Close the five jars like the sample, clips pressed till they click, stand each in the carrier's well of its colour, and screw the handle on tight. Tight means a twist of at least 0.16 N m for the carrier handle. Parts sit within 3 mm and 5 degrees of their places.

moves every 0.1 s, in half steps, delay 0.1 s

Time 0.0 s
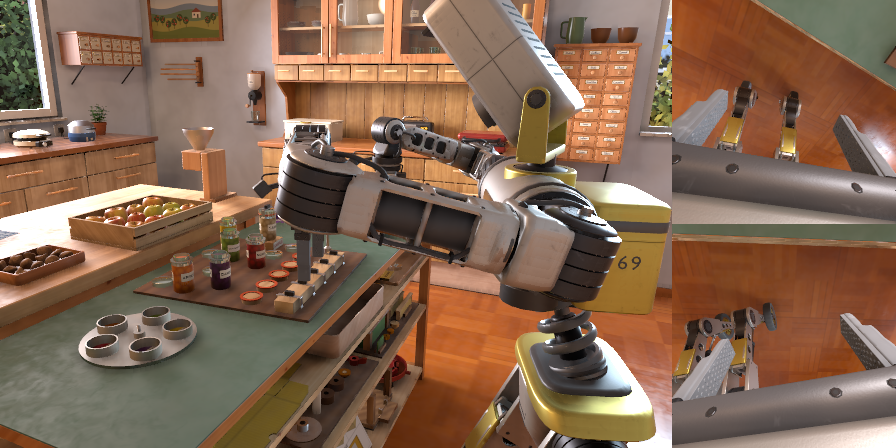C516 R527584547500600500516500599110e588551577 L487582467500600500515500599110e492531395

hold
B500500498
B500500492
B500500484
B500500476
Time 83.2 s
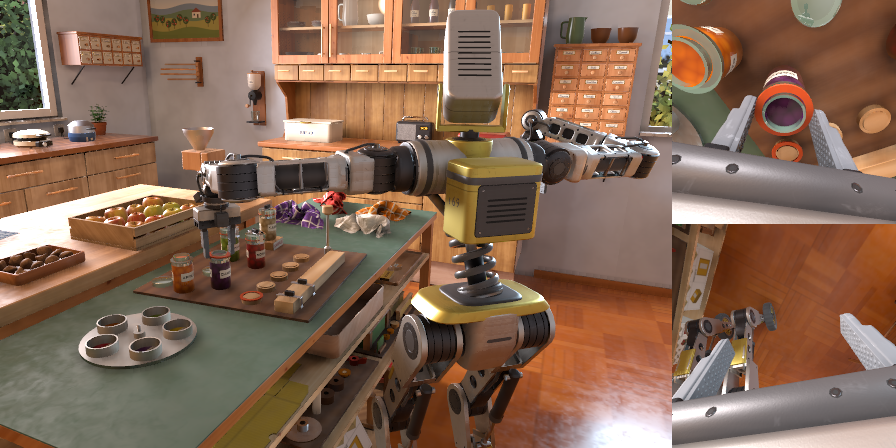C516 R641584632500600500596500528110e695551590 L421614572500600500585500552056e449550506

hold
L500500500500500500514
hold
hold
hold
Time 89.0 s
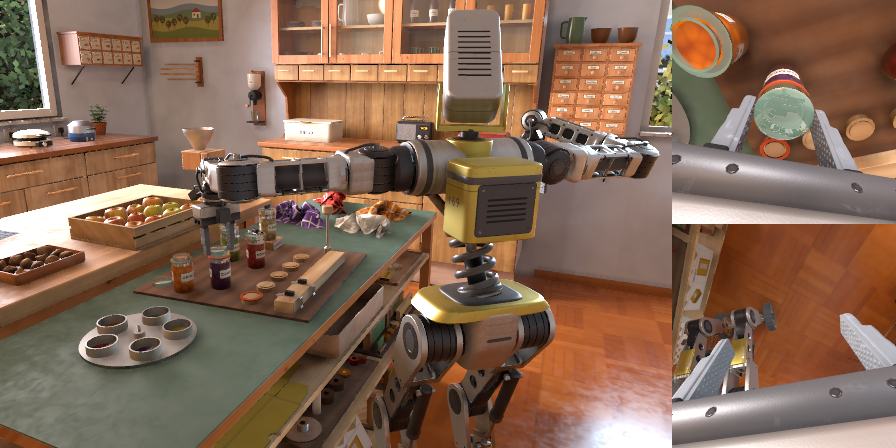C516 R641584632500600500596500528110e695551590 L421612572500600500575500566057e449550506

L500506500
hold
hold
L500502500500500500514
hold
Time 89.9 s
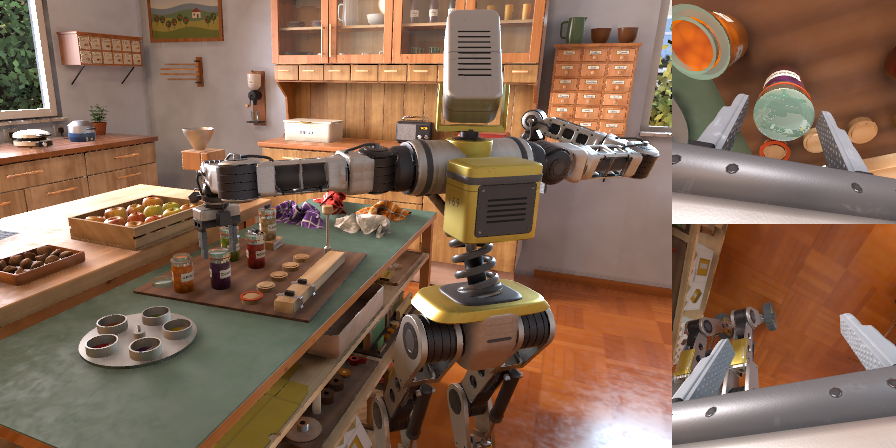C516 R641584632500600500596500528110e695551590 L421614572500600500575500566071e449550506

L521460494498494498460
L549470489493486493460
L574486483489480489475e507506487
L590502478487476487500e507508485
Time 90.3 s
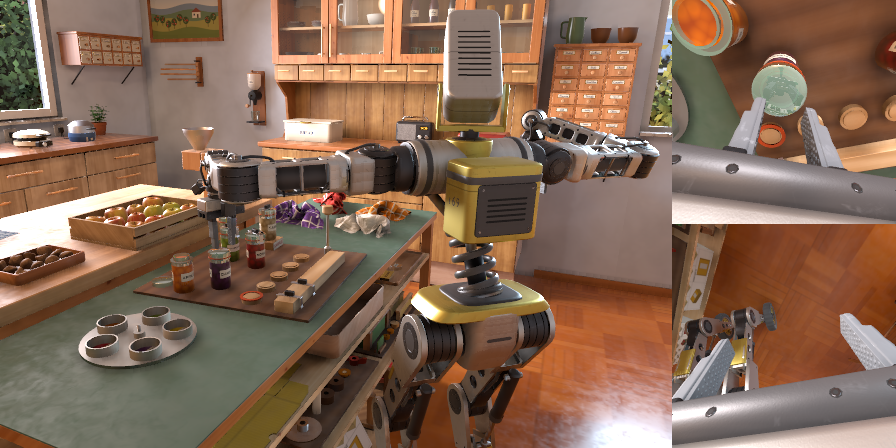C516 R641584632500600500596500528110e695551590 L426607571502600498572500570031e449550504

L599514477487472485500e508506483
L599522477488472483500e508504483
L599526475488474481500e507502485
L601526477490474481500e507500485
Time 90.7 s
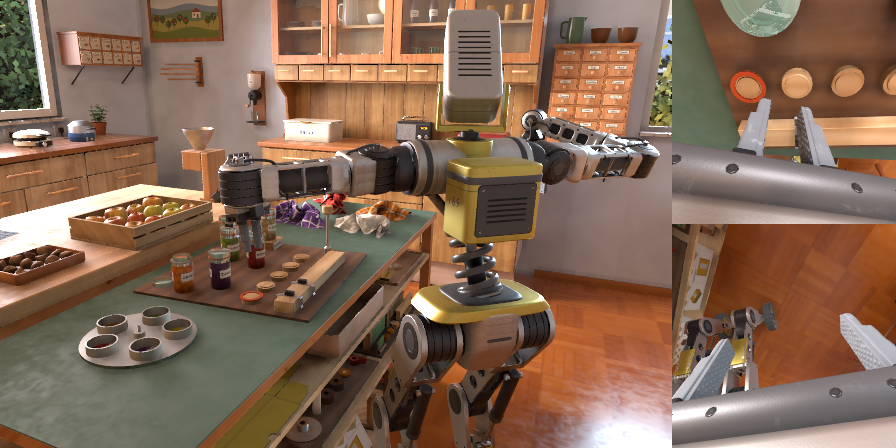C516 R641584632500600500596500528110e695551590 L447609566514598490557500582028e451552501

L598526479492472483500e510502483
L594524481492474483500e508502483
L580524485494478483500e507504487
L555524487495484487500e505502490
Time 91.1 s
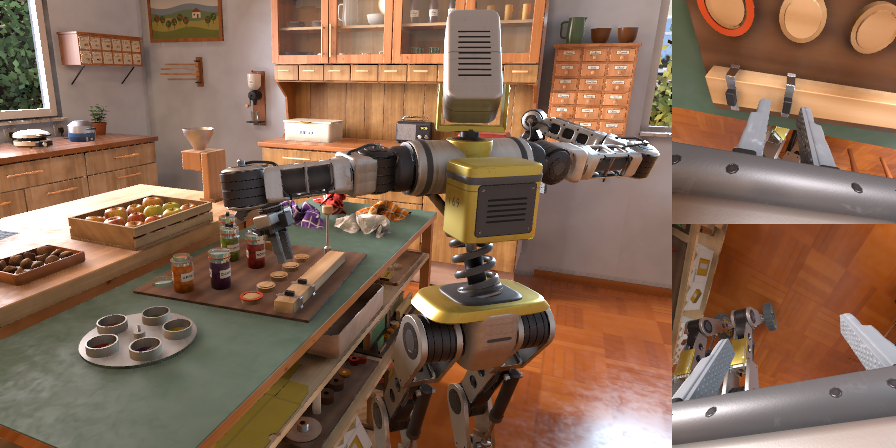C516 R641584632500600500596500528110e695551590 L468614562529595487539500592028e453552497

L531518495499492494500
L512510497
hold
hold
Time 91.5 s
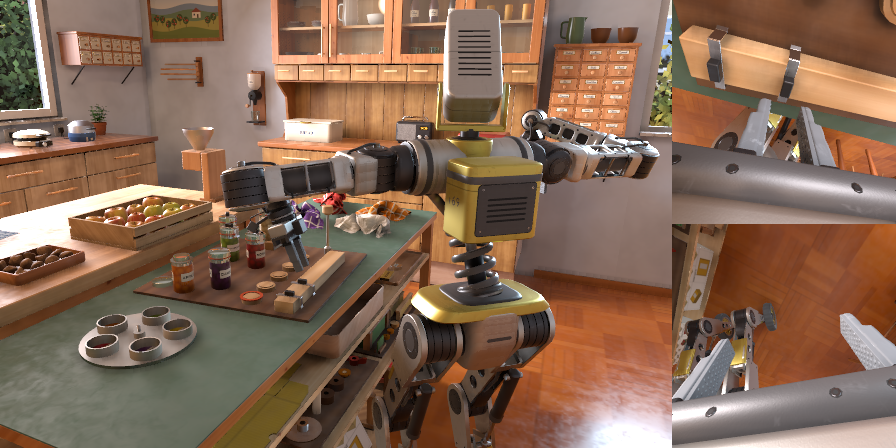C516 R641584632500600500596500528110e695551590 L477618560535593488532500595028e454552496

hold
hold
L500522500
L500542502500500498500
L500540502
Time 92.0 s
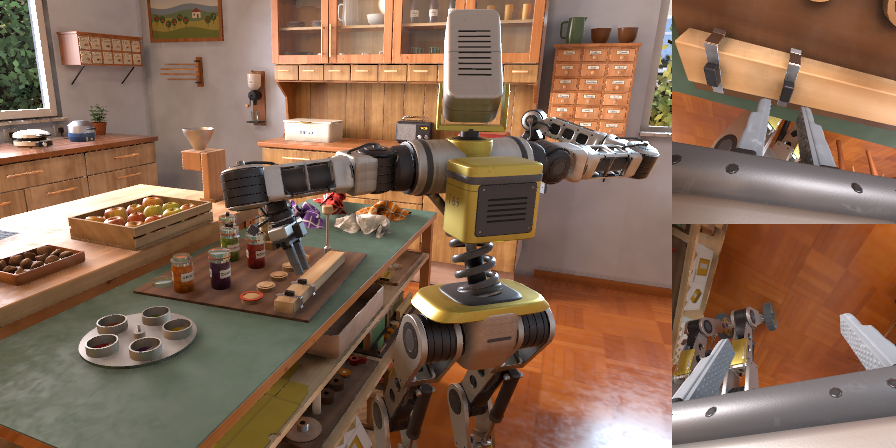C516 R641584632500600500596500528110e695551590 L477622560535593488532500595028e453552496

L498530500
L500516500
L500506500
hold
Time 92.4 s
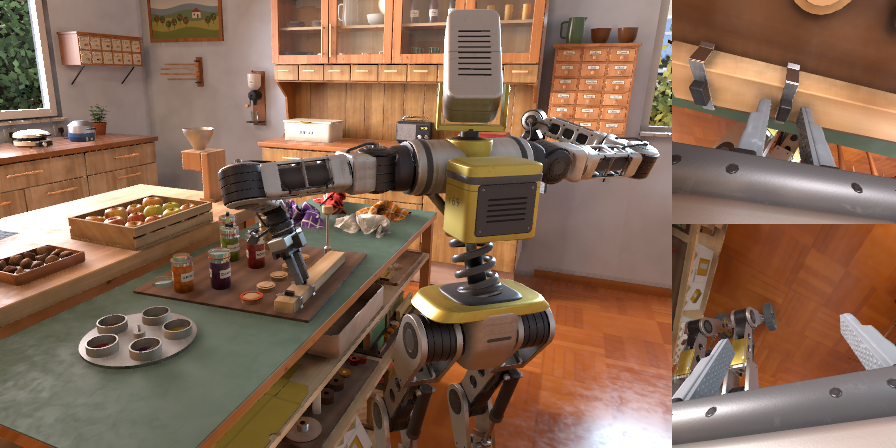C516 R641584632500600500596500528110e695551590 L477627560536593488532500595028e452552499

L500500500500500500472
hold
hold
hold
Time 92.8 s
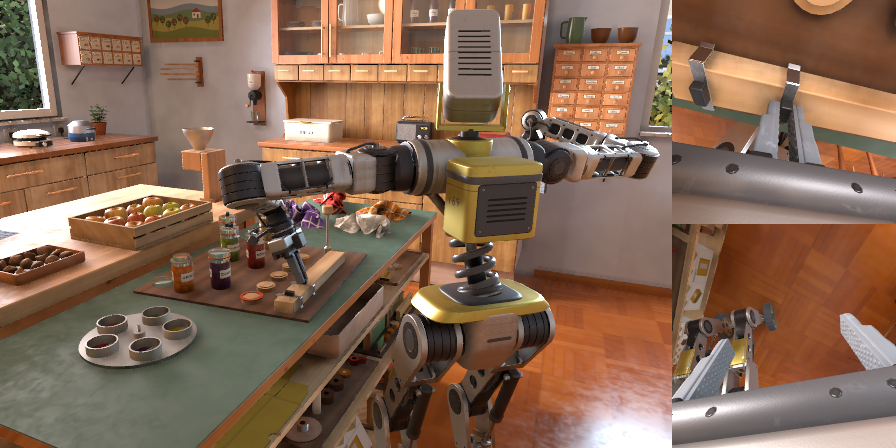C516 R641584632500600500596500528110e695551590 L477627560536593488532500595011e452552499

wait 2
L500470500
L496444502500498500500
L473438506500490500500
L449440511500482500500e510512483
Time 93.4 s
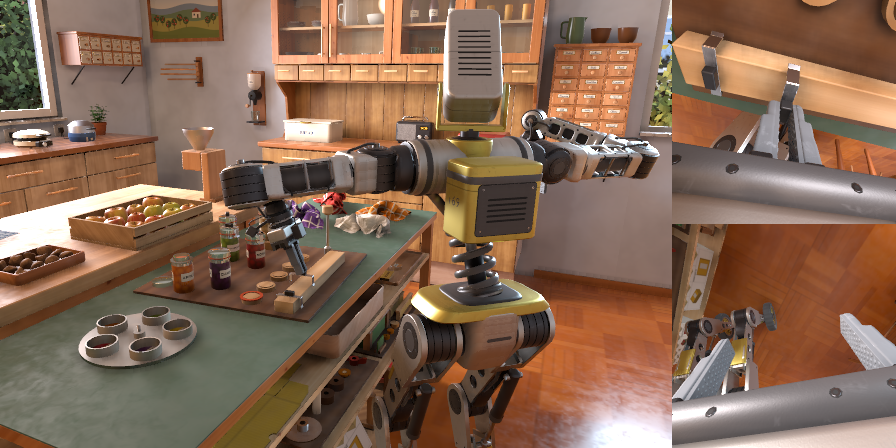C516 R641584632500600500596500528110e695551590 L476619560536593489531500595011e453552497

L426446515500474500500
L410452520500468500500
L403454523498466500500
L403454523498464500500
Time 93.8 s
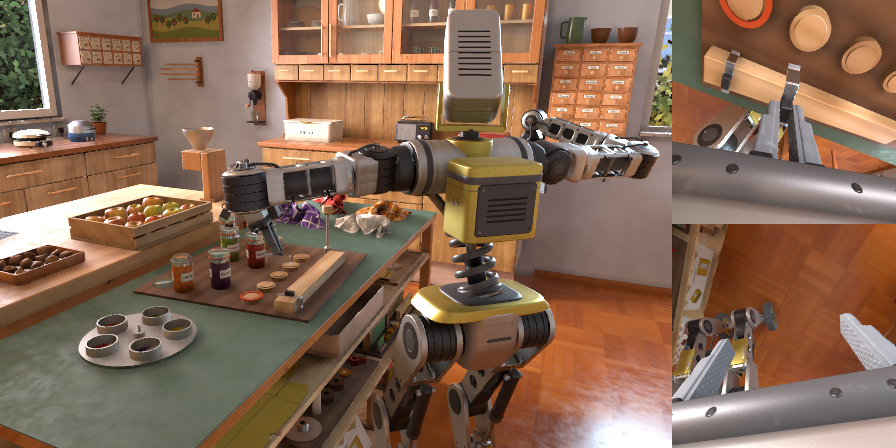C516 R641584632500600500596500528110e695551590 L458607564538592497510500600011e454553495

L401458523500464500500
L399462523500464502500
L399472523500464502500
L406484521500466502500
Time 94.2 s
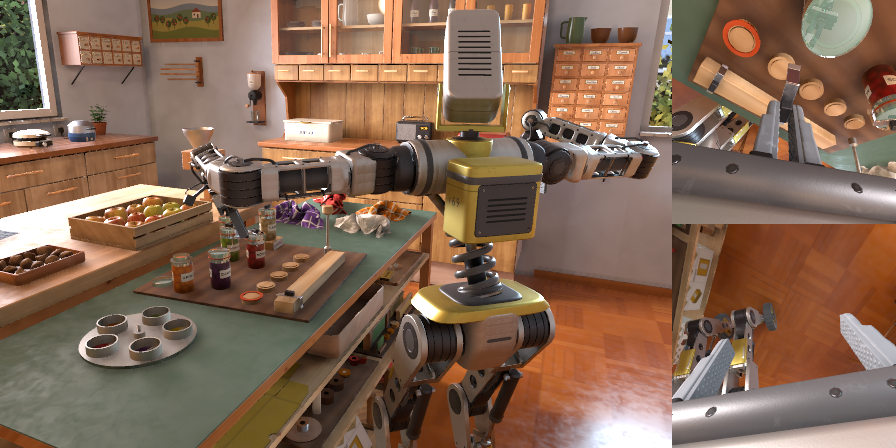C516 R641584632500600500596500528110e695551590 L436598569538592507482500598011e451551501

L424498517500474502500
L447508511500482502500
L471508505500490502500
hold
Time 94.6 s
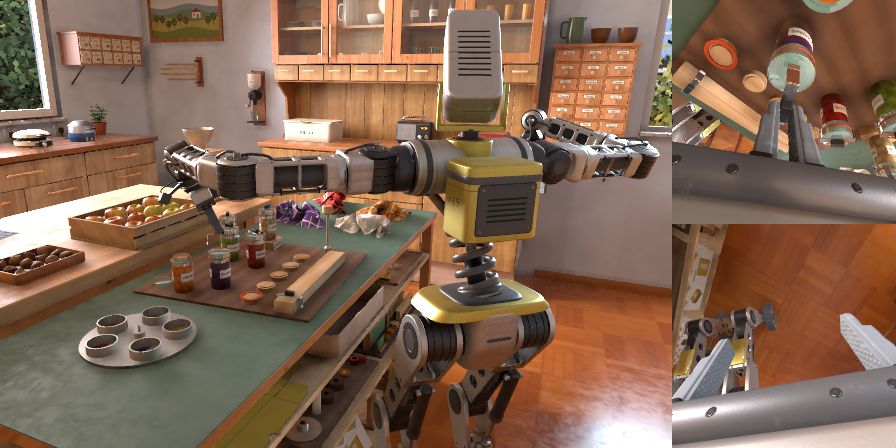C516 R641584632500600500596500528110e695551590 L421598572536592514464500593011e448550509

hold
hold
L502514502
L502528502
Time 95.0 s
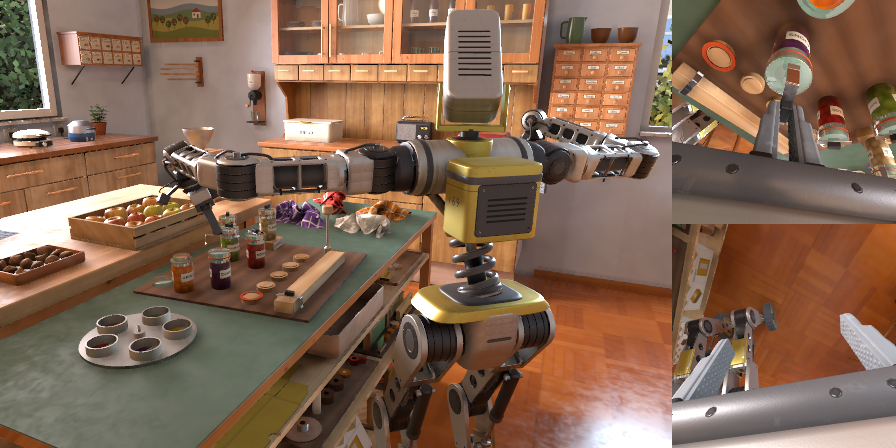C516 R641584632500600500596500528110e695551590 L421598572535593514464500593011e448550509

L502536502
L500538502
L500534500
L500528500
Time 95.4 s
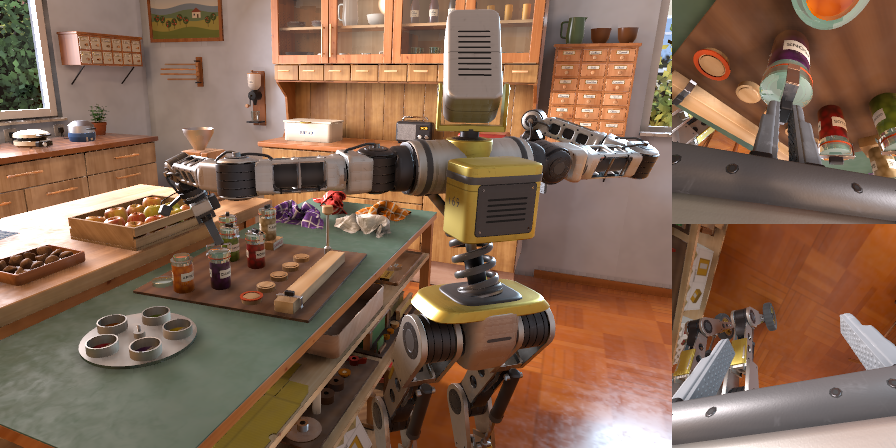C516 R641584632500600500596500528110e695551590 L421606573535593513464500593011e448550510

L500520500
L500510500
hold
L502508500
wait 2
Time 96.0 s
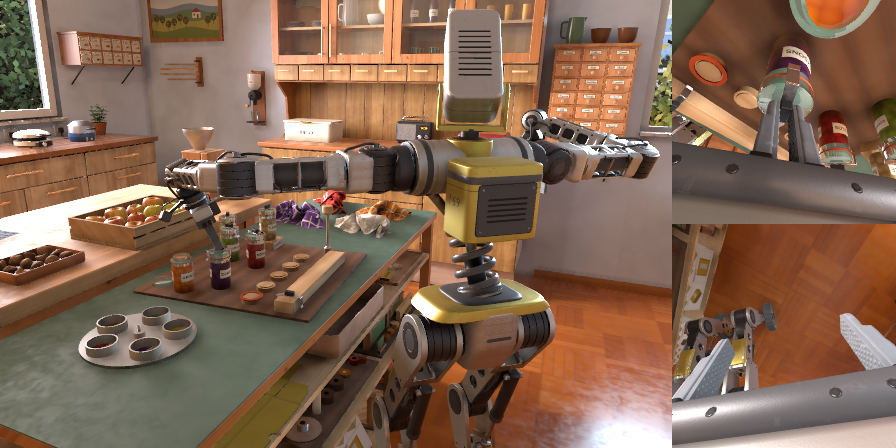C516 R641584632500600500596500528110e695551590 L421609572535593514464500593011e447550510

L500502500
L500494500
L500486500
L500480500
L500484500
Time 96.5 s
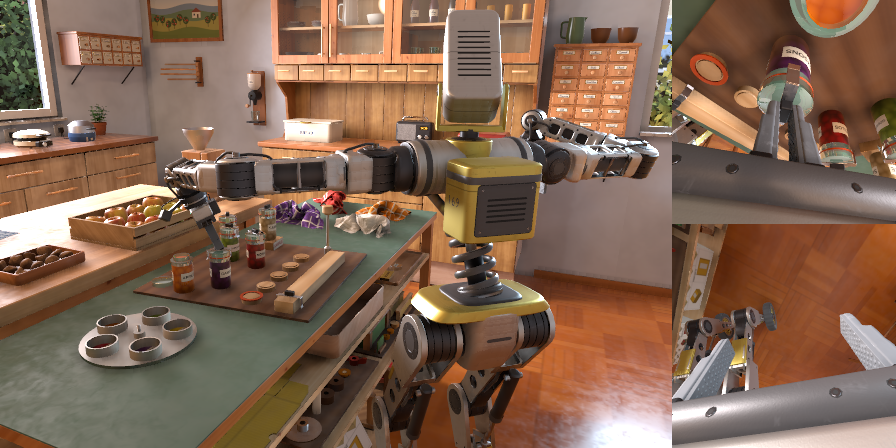C516 R641584632500600500596500528110e695551590 L421608572535593513464500593011e448550510

hold
hold
hold
L500506500
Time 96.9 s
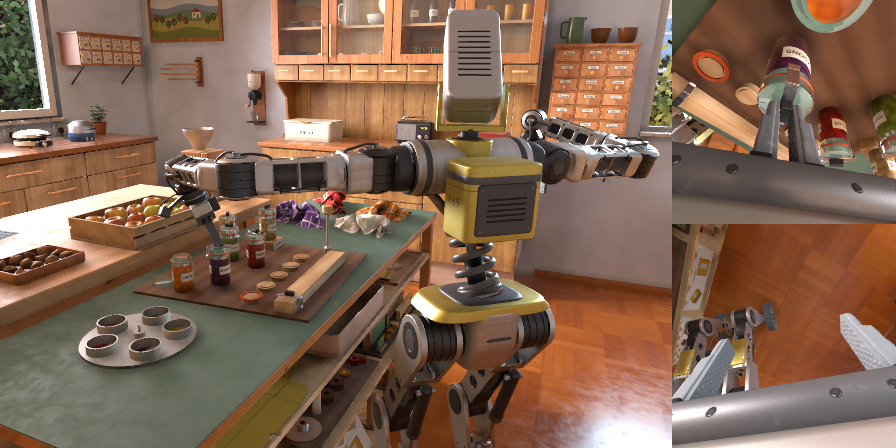C516 R641584632500600500596500528110e695551590 L421606572535593514464500593011e448550509

L500514500
L500514500
L500508500500500500515
hold
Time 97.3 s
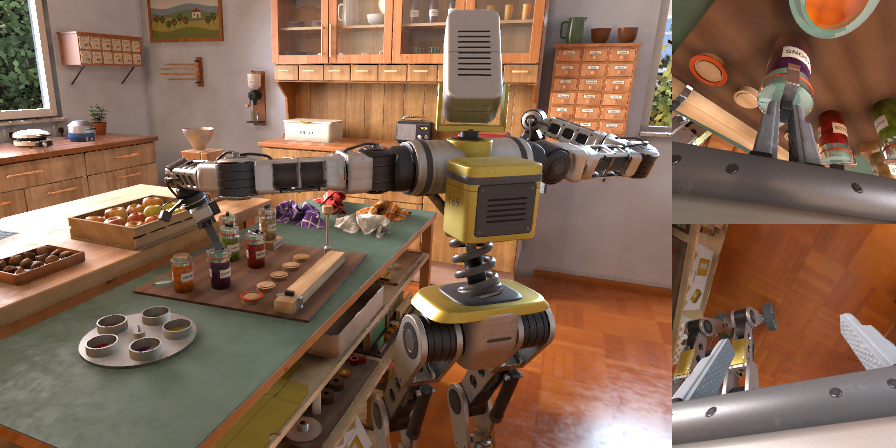C516 R641584632500600500596500528110e695551590 L421609573535593514464500593011e448550510

L500502500
L500502500
L500498500
L502478498500500502500
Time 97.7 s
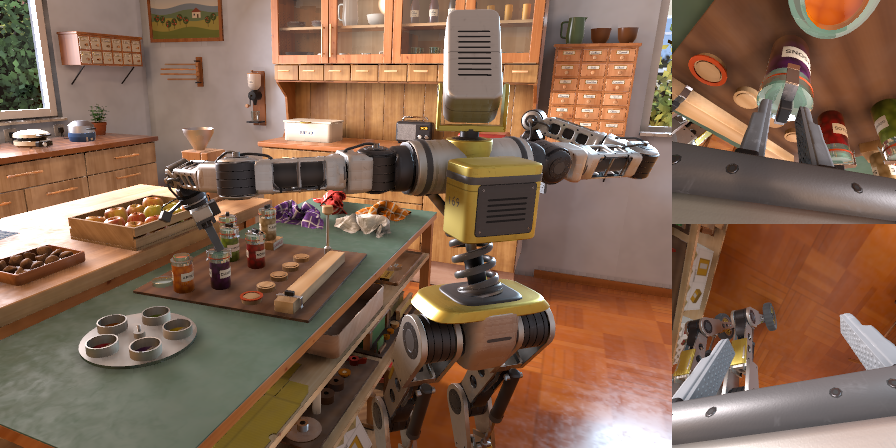C516 R641584632500600500596500528110e695551590 L421609573535593514464500593026e447550510

L507462493498500504540
Re498500500 L526466474495500512540e516512457
L546480458492500519526e528516432
L557500445492500523500e537518423
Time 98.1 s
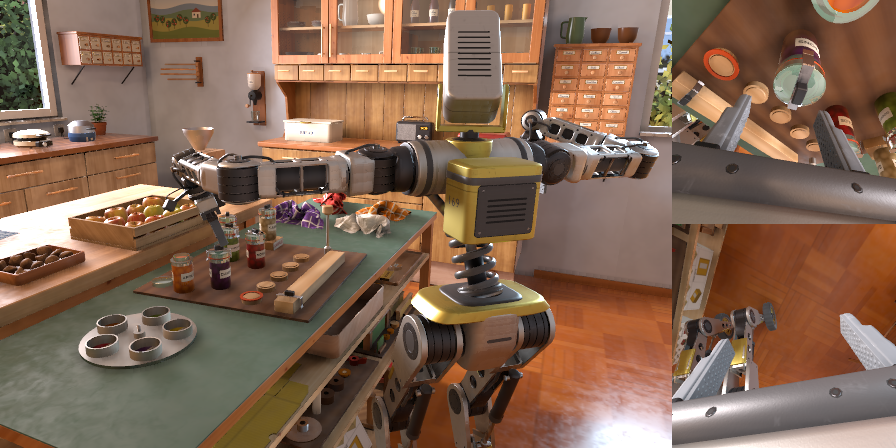C516 R641584632500600500596500528110e695551590 L425603569529595511464500593072e449551505

L562518441490500525500
L557544447490500523500
L548566454492500519500
L540576460492500517500e530502463
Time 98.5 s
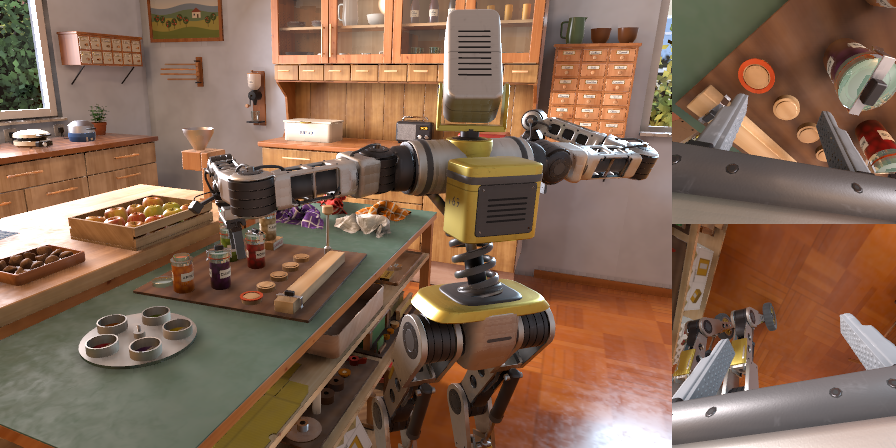C516 R641584632500600500596500528110e695552590 L438609557510599504464500593072e458553489

L535574465495500516500e525502470
L526560476497500510500e513496485
L515544485497500506500e504498496
L507524495
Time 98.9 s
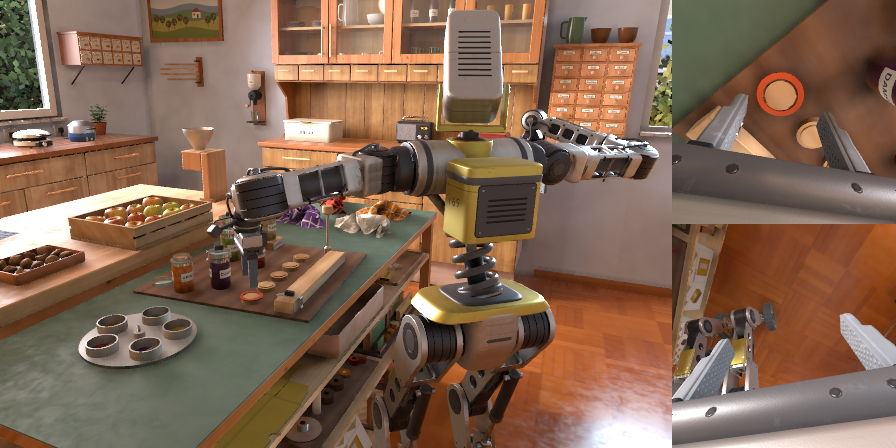C516 R641584632500600500596500528110e695552590 L445625550500600500464500593072e463553482

L502506498
hold
hold
L500522500
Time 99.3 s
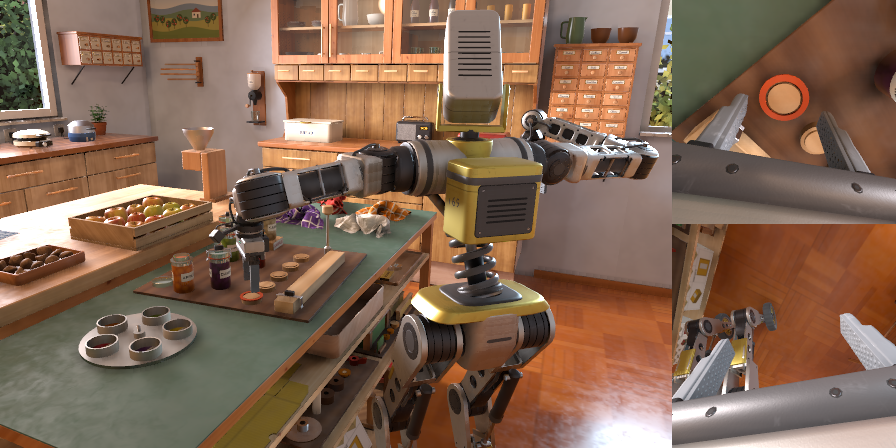C516 R641584632500600500596500528110e695552590 L445626550500600500464500593072e463553482

L498540500498502500500
L498536500
L500522500
hold
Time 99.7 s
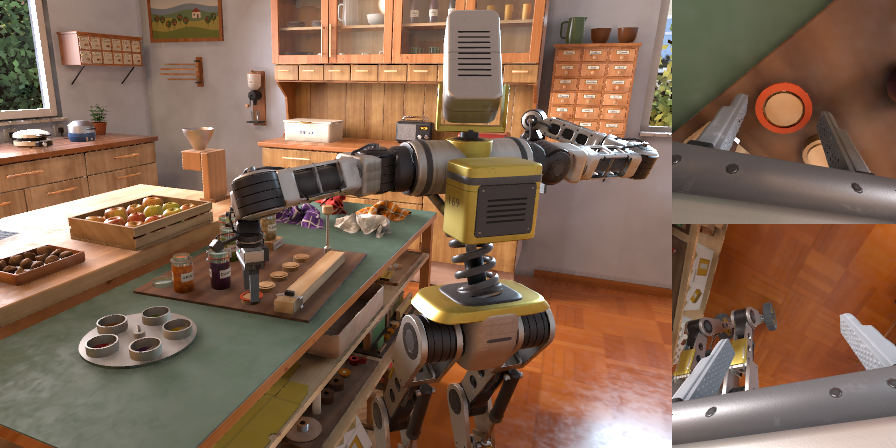C516 R641584632500600500596500528110e695552590 L445633550500600499464501593072e462553484

L500502500
L500500500502500500482
hold
hold
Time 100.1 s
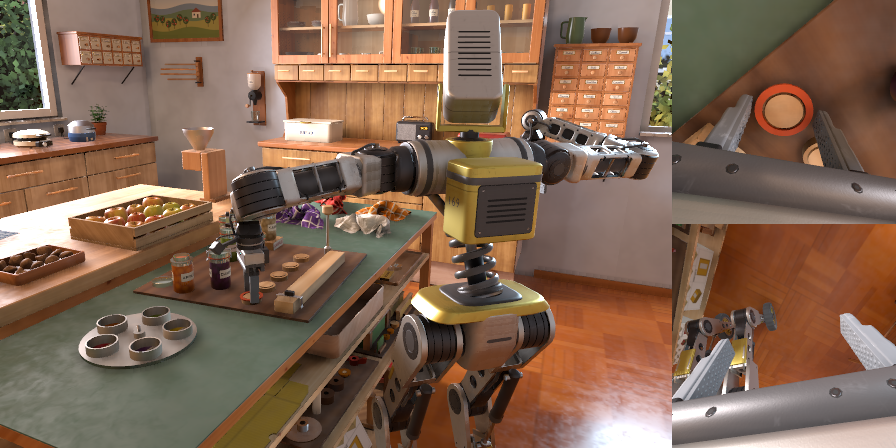C516 R641584632500600500596500528110e695552590 L445633550500600500464500593056e461553484

L500500500
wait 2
L498476500
L494448501500502500500e511506489
Re502496496 L475432506498508500500
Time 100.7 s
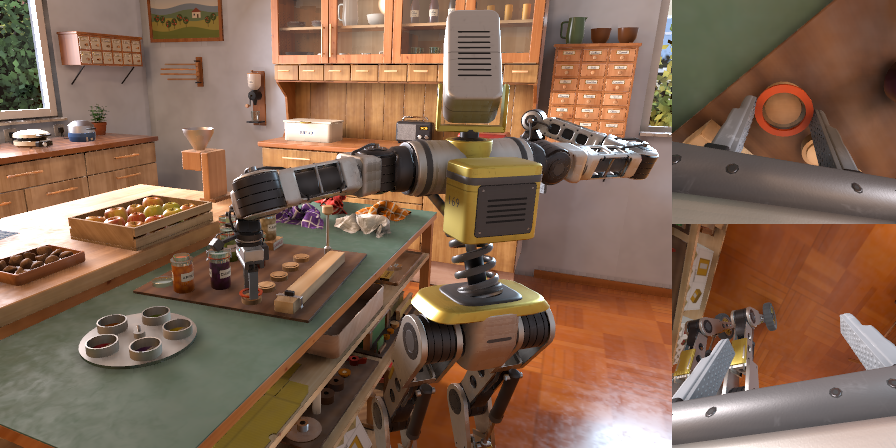C516 R641584632500600500596500528110e695552590 L444629550500600500465500594056e462552484

L455426512500514500500
L442424517500518498500
L436424518500520498500
L428434519500522500500
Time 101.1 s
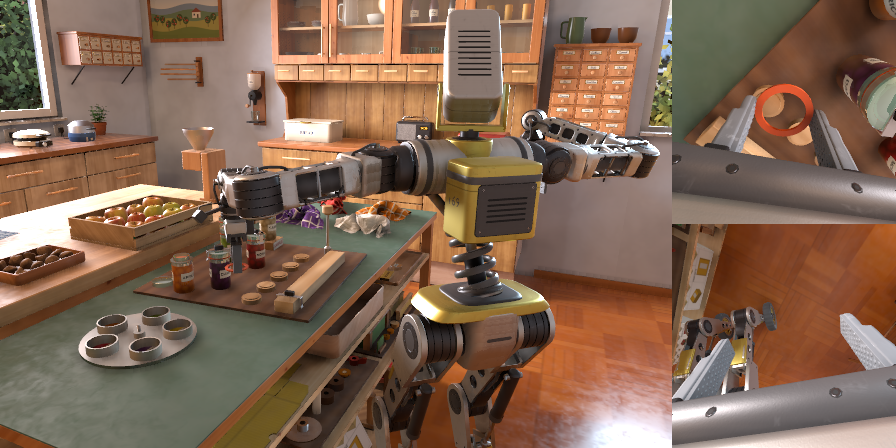C516 R641584632500600500596500528110e695551590 L434613552500600500475500597056e461553485

L420448521498526502500
L412470522498528502500
L405488525500530500500
L405500523500530500500
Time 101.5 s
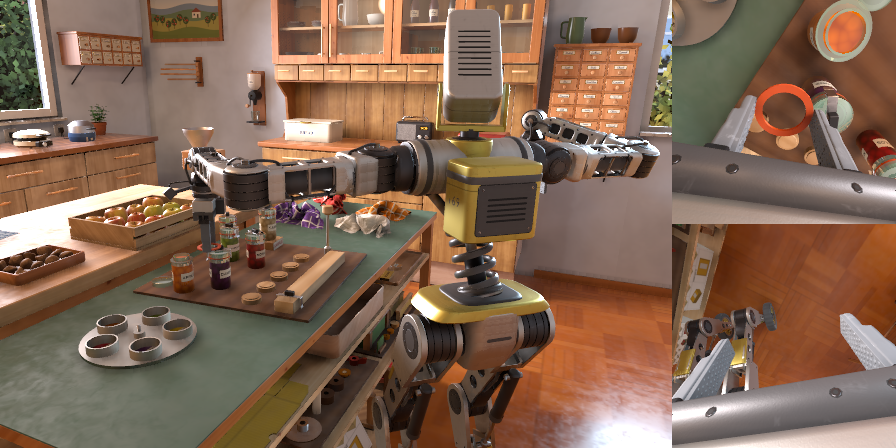C516 R641584632500600500596500528110e695551590 L416603557501600500495500600056e454551494

L412508522500528502500
L432516518500520502500
L453518512500514502500
L476512504
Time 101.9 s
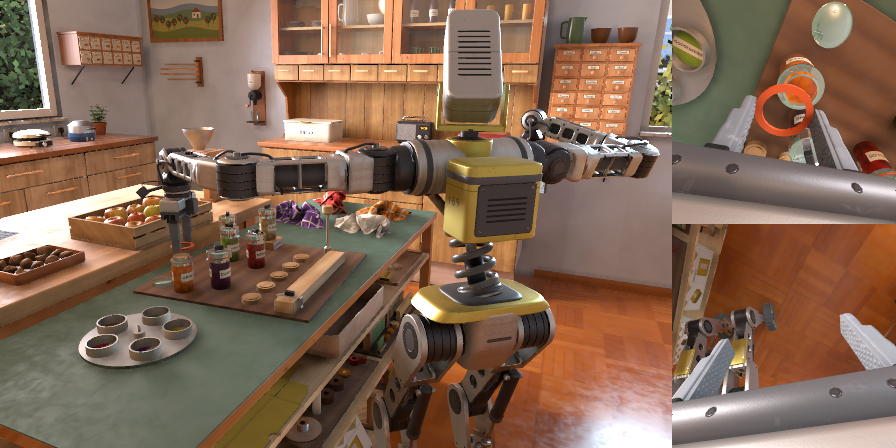C516 R641584632500600500596500528110e695551590 L399605562501600500514500599056e448549508

hold
L500502498500500502500
hold
L500502502
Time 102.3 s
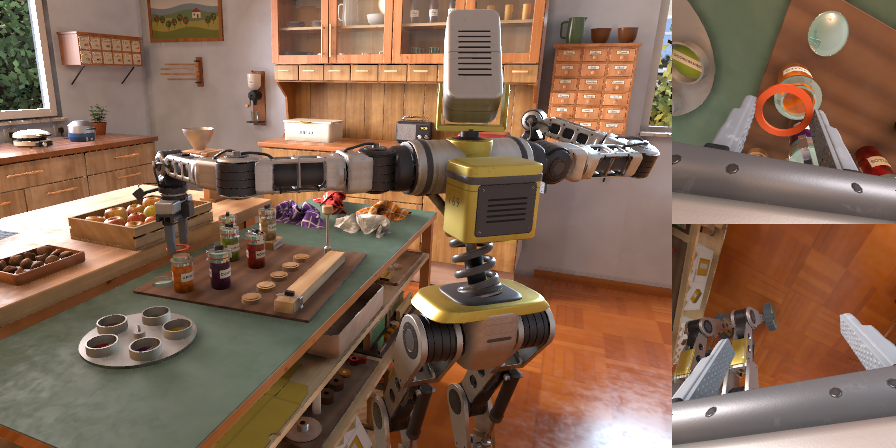C516 R641584632500600500596500528110e695551590 L397606562500600500516500599056e447549510

L501504512
L502508522
L502514520500500502500
L503518512
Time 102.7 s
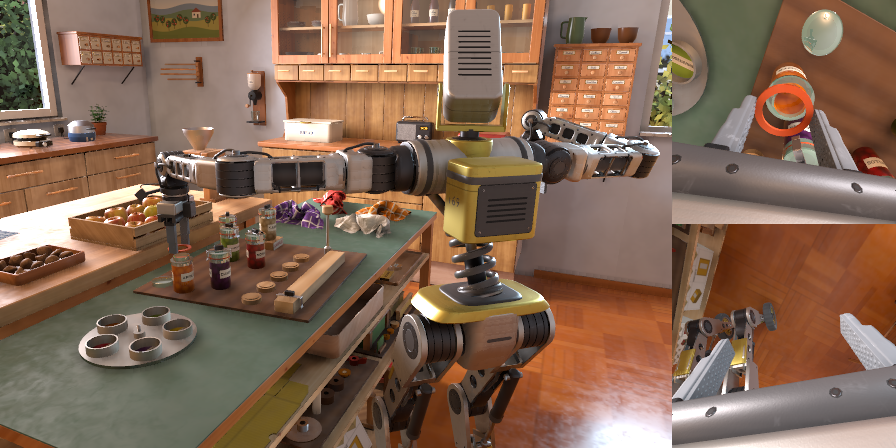C516 R641584632500600500596500528110e695551590 L397607565500600500516500599056e447549512

L502520504
L500522502
L500518500
L500512500
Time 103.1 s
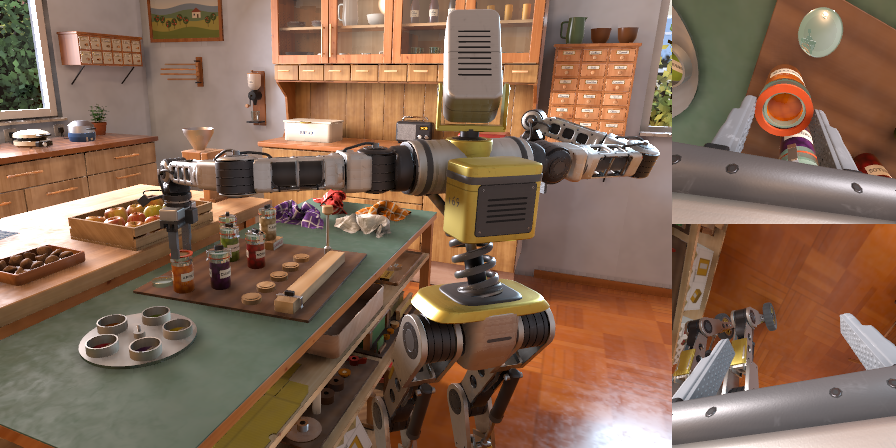C516 R641584632500600500596500528110e695551590 L398612566499600500516501599056e447549513

L500510500
L500510502
L500508502
hold
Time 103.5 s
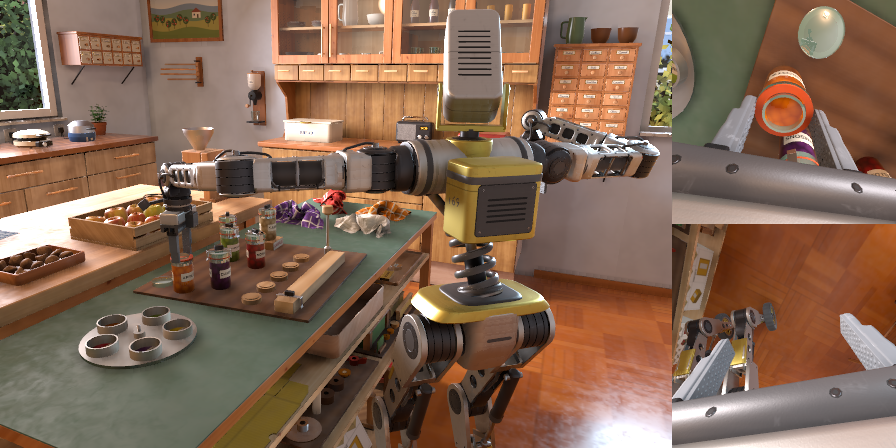C516 R641584632500600500596500528110e695551590 L398614566499600500516500599056e447550513

L500500498
hold
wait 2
L500500500500500500514
hold
